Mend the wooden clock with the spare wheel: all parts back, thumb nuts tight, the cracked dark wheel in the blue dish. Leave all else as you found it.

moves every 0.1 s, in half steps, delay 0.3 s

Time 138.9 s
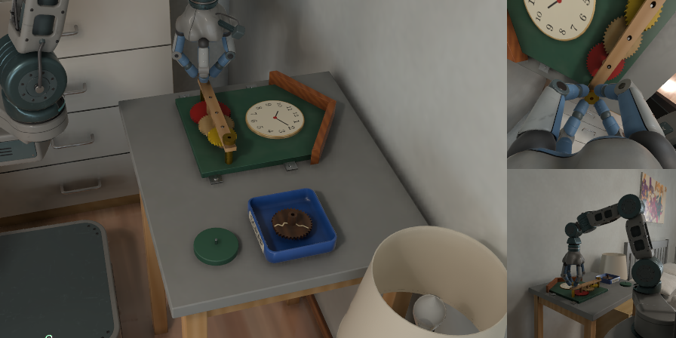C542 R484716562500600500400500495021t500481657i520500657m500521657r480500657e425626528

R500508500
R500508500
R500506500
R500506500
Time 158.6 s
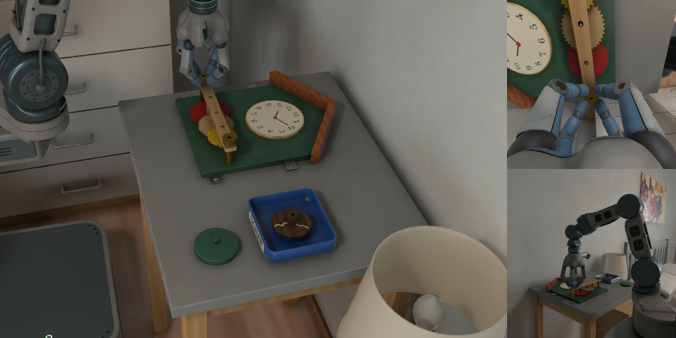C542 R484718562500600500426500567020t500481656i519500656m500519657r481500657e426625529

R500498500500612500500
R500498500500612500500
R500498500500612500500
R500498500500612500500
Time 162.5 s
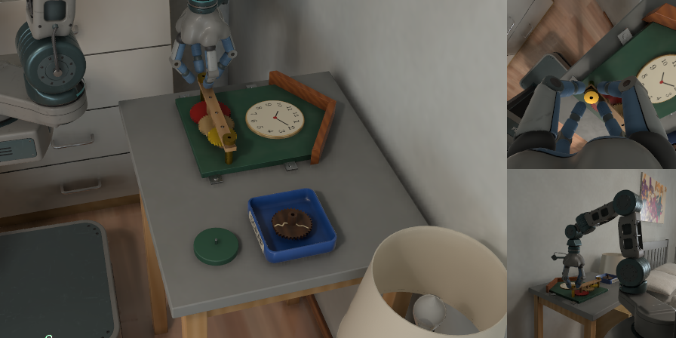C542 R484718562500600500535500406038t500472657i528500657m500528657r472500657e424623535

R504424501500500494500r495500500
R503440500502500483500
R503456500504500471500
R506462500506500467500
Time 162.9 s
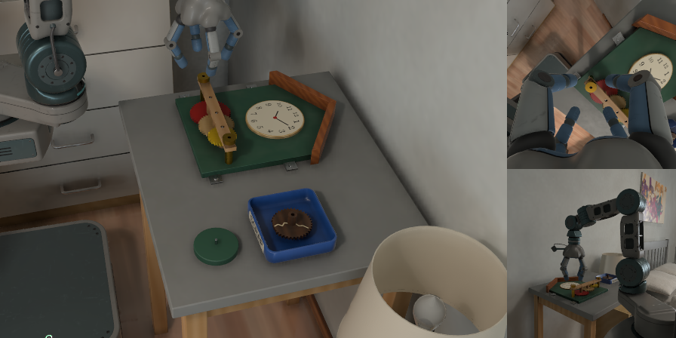C542 R484707562500600500535500406073t500454657i545500657m500545657r455500657e420622534

R507464501504500466500
R509462502504500466500
R506460503505500464500
R507460501505500464500
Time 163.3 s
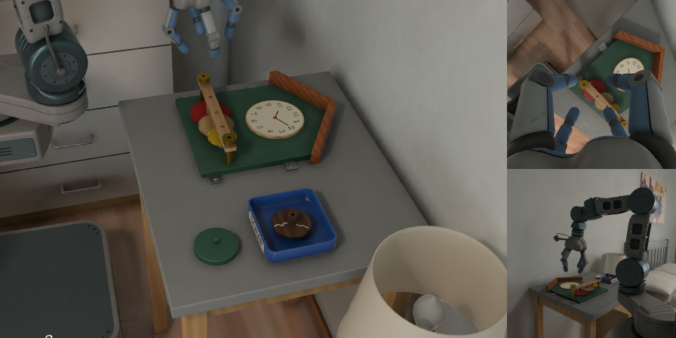C542 R486695562521598504534496406075t500453657i547500657m500547657r453500657e409622529

R507460501505498464500e464518459
R509460502504500466500e470522459
R508462500506500467500e476524464
R509466502504500471500
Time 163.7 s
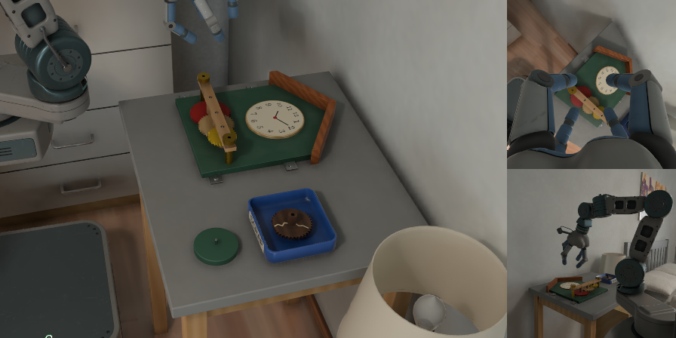C542 R488686562546589507533491406075t500453657i547500657m500547657r453500657e398625522

R507474501503500476500
R504482501503500481500
R503488500502500489500
hold
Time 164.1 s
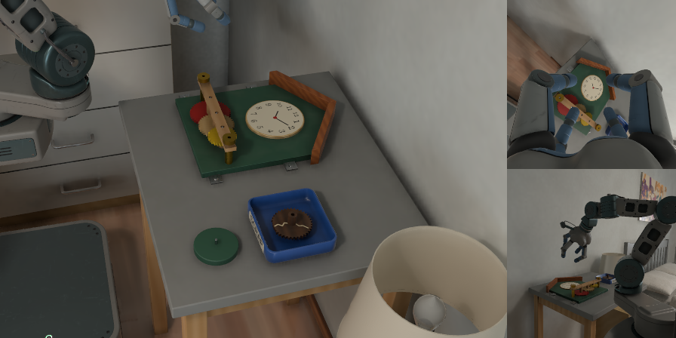C542 R491678563564576511531487406075t500453657i547500657m500547657r453500657e393630514

hold
hold
hold
hold
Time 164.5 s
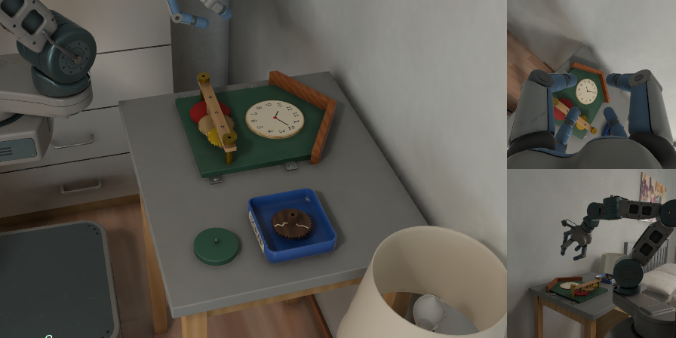C542 R491676563570571512530487405075t500453657i547500657m500547657r453500657e392632512

hold
hold
hold
hold
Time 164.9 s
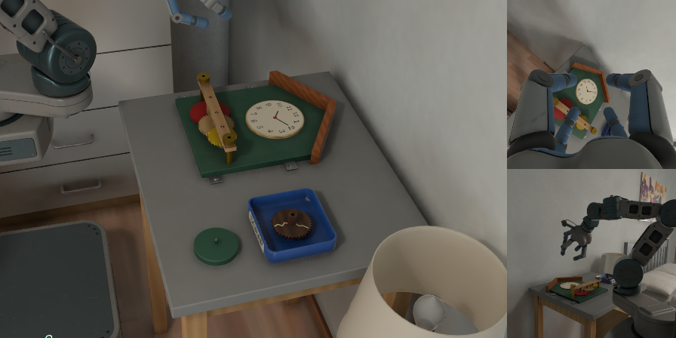C542 R491676563570571512530486405075t500453657i547500657m500547657r453500657e392632512

hold
hold
hold
hold
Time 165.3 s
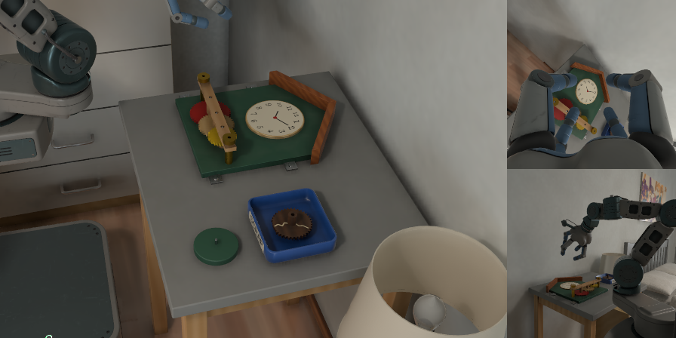C542 R491676563570571512530486405075t500453657i547500657m500547657r453500657e392632512

done
